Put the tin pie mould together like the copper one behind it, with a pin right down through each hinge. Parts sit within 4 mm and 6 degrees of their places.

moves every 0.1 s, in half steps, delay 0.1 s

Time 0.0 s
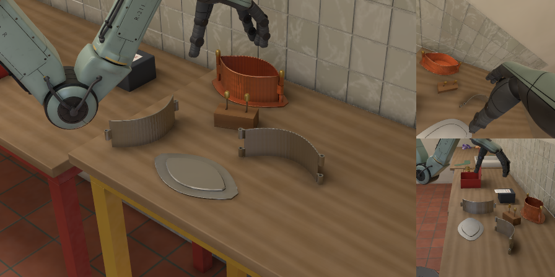C535 R507659566500600500591500542115t519487648i527625649m505626650r484626645e431669532

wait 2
Ri501500500m501500500r500488501
Ri502500500m502500500r500451492
Ri503500500m502500500r502430465
Rm502500500r503440438
Rr504472445
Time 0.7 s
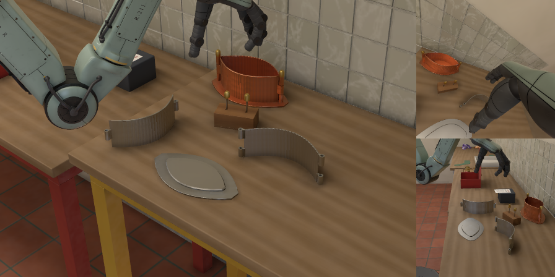C535 R507659566500600500591500542115t519487648i530625649m507626650r484563624e431669532

hold
Rr500500491
Ri500499500
R497502501500502500500t500504501i500494501m500496500
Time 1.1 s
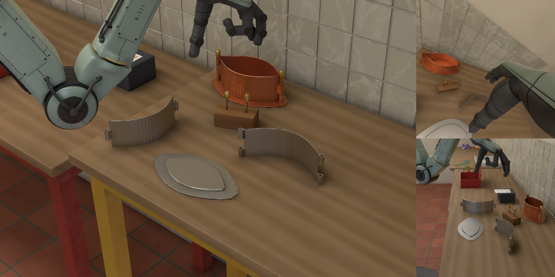C535 R507659566500600500591500542115t519487647i530625649m508626650r487548580e431669532

R493508505500504500500t500507501i500491501m500493500
R487516511500510500500t500510501i500489500m500490500
R481524514500514500500t500510500i500489500m500489500
R472534521500520500500t500510500i500490500m500489500
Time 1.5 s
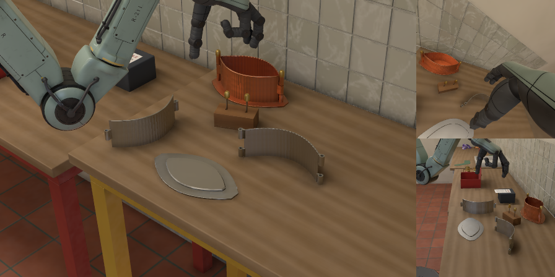C535 R506661567500600500592500538104t520494649i530615650m508619650r487548580e428670533

R465542526500526500500t500510500i500490500m500489500
R458550529500530500500t500511500i500489500m500489500
R454556534500532500500t500511500i500489500m500489500
R453560535498534499500t500511500i501489500m500489500
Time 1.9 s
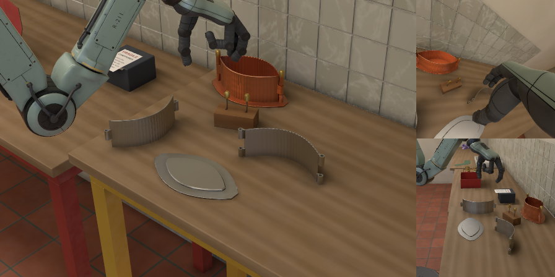C535 R498670573500600500598500520077t520507649i530601650m508605650r487548580e417674534

R450562536498536499500t500510500i500490500m500489500
R450560536500536500500t500510500i500495500m500495500
R453560535502536501500t500507500i500497500m500495500
R453560535500536500500t500502500m500496500
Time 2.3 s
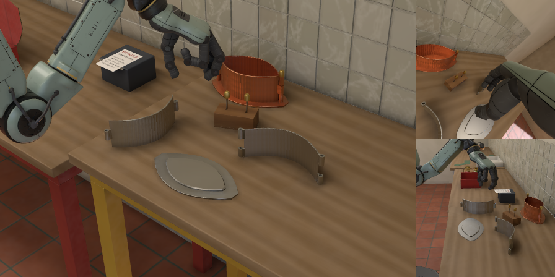C535 R486684581500600500599500489050t520521649i530589650m508592650r487548580e403677533

R453560535500536500500t500499500m500499500
R454556534502532501500t500504499i500496499m500497499r500501498
R457552531501530503500t500501500i500499500m500499500r500500499
R465544526499526502500t500503500i500499500m500498500
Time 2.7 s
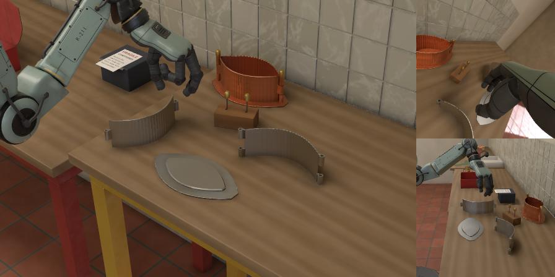C535 R476697589501600500593499464044t520524648i531586650m508588649r487549579e399677534

R472536521500522500500t500500501i500502500m500500501r500500501
R481526514502516501500i500501500
R487516511501510503500t500499500
R493508505
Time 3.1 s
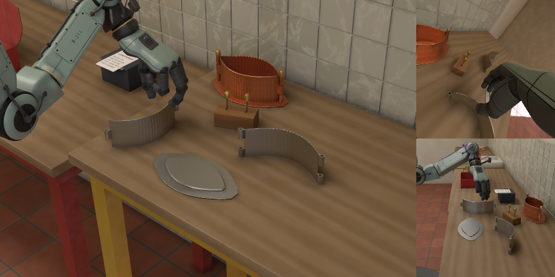C535 R470705593500600500587500450044t520525649i531588650m508588650r487549580e399677536

hold
R500500500500500500500
hold
hold
R500506500t500503500i500498500m500497500
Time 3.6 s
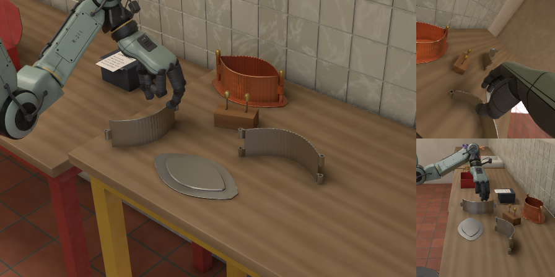C535 R469705593500600500586500449045t520524649i531588650m508588650r487549580e399677536

R502512501t500506500i500495500m500494500
R502522501
R502532501t500505500i500495500m500494499
R502540501t500504500i500495500m500494500
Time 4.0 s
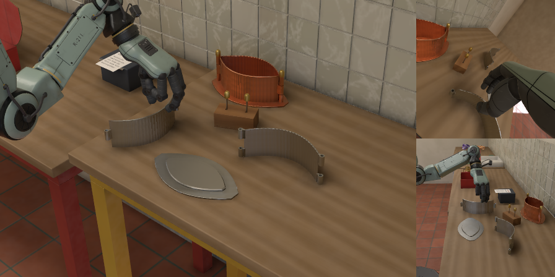C535 R470709594500600500586500449034t520529649i531583650m508582650r487549580e398677536

R502544501t500504500i500495500m500494500
R502540501t500504500i500495500m500495500
R500534500t500505500i500495500m500494500
R500526500t499505500i500495500m500495500
